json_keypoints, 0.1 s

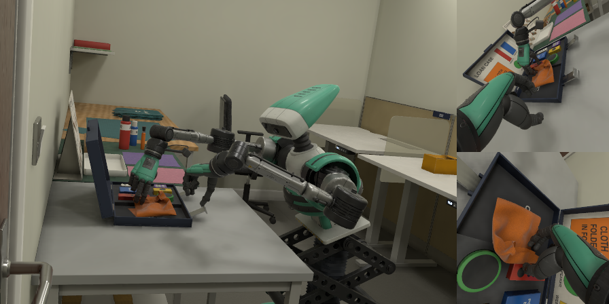R 725 57 41, 16 -30 -94, 33 91 -24, 36, tips 15 21 125, 24 71 126, 6 72 126, -10 40 66, -21 39 60. L 592 287 118, 13 -23 -96, -50 82 -27, 44, tips 15 -17 124, 24 -76 125, 6 -76 125, -10 -40 66, -22 -39 59. Base. Camera 917 1695 541, -27 -94 -19, -96 25 12
{"right": {"points": [705.7, 93.7, 153.4, 716.1, 31.9, 47.4, 734.5, 82.9, 34.1], "thumb": [15.2, 20.9, 124.5], "index": [24.0, 71.3, 125.8], "middle": [6.4, 72.3, 125.6], "ring": [-9.8, 40.0, 66.1], "little": [-21.4, 38.8, 59.5]}, "left": {"points": [576.4, 315.2, 233.4, 576.5, 313.8, 109.3, 608.4, 261.2, 126.3], "thumb": [14.6, -17.3, 124.3], "index": [24.1, -76.1, 125.1], "middle": [6.5, -76.1, 125.1], "ring": [-10.2, -40.0, 66.0], "little": [-21.7, -39.2, 59.2]}, "base": [0.0, 0.0, 0.000]}

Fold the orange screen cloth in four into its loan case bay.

{"right": {"points": [705.6, 92.3, 153.0, 716.5, 31.7, 47.4, 732.2, 73.8, 35.1], "thumb": [15.2, 24.9, 124.5], "index": [24.0, 64.3, 125.8], "middle": [6.4, 66.3, 125.6], "ring": [-9.8, 39.9, 65.9], "little": [-20.8, 38.7, 58.9]}, "left": {"points": [576.7, 315.0, 233.6, 576.7, 313.7, 109.4, 608.8, 260.9, 126.5], "thumb": [14.7, -17.0, 124.3], "index": [24.1, -76.2, 125.1], "middle": [6.4, -76.8, 125.1], "ring": [-10.3, -40.4, 65.9], "little": [-21.0, -39.5, 58.4]}, "base": [0.1, 0.1, 0.000]}
